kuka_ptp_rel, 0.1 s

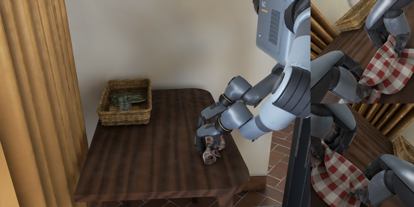R joints -32 13 -51 113 -45 -58 56, 308 -46 20, 1 0 -100, 100 -4 1, 8, tips 16 34 123, 25 59 124, 6 59 124, -13 57 121. L joints 39 60 -106 118 -25 -38 98, 336 62 17, -1 -11 -99, -82 57 -5, 7, tips 19 -34 123, 25 -62 126, 6 -54 123, -13 -52 121. Torso joints 724. Base. Camera 538 1063 648, -1 -92 -40, -100 3 -4

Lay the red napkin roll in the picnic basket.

R: PTP_REL {A1 -0.10, A2 0.00, A3 -0.07, A4 0.29, A5 -0.02, A6 -0.18, A7 -0.16}
R: GRIP(0.0)
R: SET_thumb({thumb_x 0.0, thumb_y 1.1, thumb_z -0.6})
R: SET_index({index_x 0.0, index_y -1.0, index_z 0.0})
R: SET_ring({ring_x 0.1, ring_y -1.1, ring_z 0.6})
L: PTP_REL {A1 0.10, A2 0.19, A3 -0.02, A4 0.35, A5 0.14, A6 -0.13, A7 -0.14}
L: GRIP(0.5)
